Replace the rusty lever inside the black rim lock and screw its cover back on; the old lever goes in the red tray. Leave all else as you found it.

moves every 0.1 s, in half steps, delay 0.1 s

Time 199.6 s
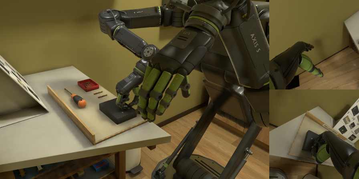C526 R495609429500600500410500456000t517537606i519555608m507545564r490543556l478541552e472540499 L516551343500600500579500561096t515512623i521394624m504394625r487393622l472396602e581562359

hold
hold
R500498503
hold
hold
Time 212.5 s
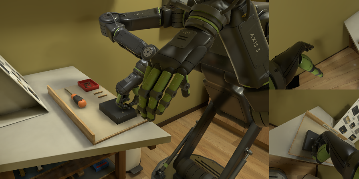C526 R495610430500600499410500456000t517537606i519555607m507545563r490543557l478542552e472543501 L516551343500600499579500561096t515512623i521394624m504394625r487393622l472396602e581562359

R501498501500500500500
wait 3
Rt503513493i502488493r500500499
Rt501505497i501495497
Rt500499500i500501500r500500501
Rt499497500i499503500r500500501
Rt500495501i499504500
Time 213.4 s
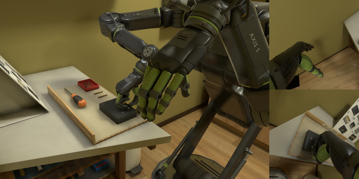C526 R495610430500600499410500456000t517537606i519555608m507545563r490543557l478542551e472543501 L516551343500600499579500561096t515512623i521394624m504394625r487393622l472396602e581562359

Rt500497500i499505500m500500502r500499501l500499501
Rm500499506r500500502l500500503
Rm500498507r500497504l500499504
Rm499499507r500498504
Rm499500505r500499503l501497504
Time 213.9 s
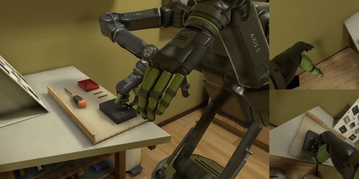C526 R495610430500600499410500456003t517533606i518561608m507543569r490541560l478541555e472543501 L516551343500600499579500561096t515512623i521394624m504394625r487393622l472396602e581562359

Rm500500502r500500502l501498503
Rm500501502r500500502l501499503
Rr500500502
Rr500500502
R501494501r500500502l500500501
R503488500
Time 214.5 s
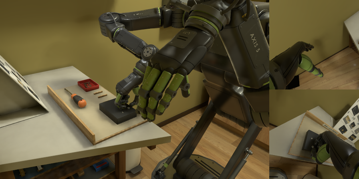C526 R495610430500600499410500456004t517533606i518561608m506544574r490540565l479539559e472543501 L516551343500600499579500561096t515512623i521394624m504394625r487393622l472396602e581562359

R503476503
R500466508t500496501i499504500
R492456518t499488500i498513500
R487448530503498500500t499487501
R481442544
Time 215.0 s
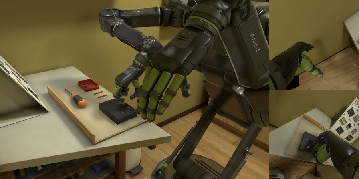C526 R494601432500600500410500455016t517526606i517569608m506544574r490540566l478539560e471539504 L516551343500600500579500561096t515512623i521394624m504394625r487393622l472396602e581562359

R477440555500500500500t500496500
R476444557
R479450551
R484460539
R489472526
